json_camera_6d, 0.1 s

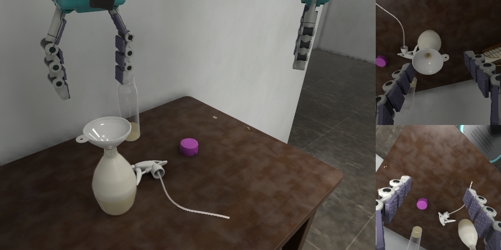R 237 -146 611, -3 85 52, -32 49 -81, 84. L -139 -67 427, -13 78 61, -77 31 -56, 80. Camera 524, 3 -85 -52
{"right": {"position": [0.237, -0.146, 0.611], "rotation": [0.948, 0.187, -0.259, -0.319, 0.488, -0.812], "gripper": 0.084}, "left": {"position": [-0.139, -0.067, 0.427], "rotation": [0.627, 0.544, -0.558, -0.768, 0.310, -0.561], "gripper": 0.080}}

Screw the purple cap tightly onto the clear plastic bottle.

{"right": {"position": [0.188, -0.112, 0.658], "rotation": [0.980, -0.073, 0.187, 0.198, 0.518, -0.832], "gripper": 0.084}, "left": {"position": [-0.123, -0.074, 0.472], "rotation": [0.581, 0.666, -0.467, -0.785, 0.307, -0.539], "gripper": 0.080}}
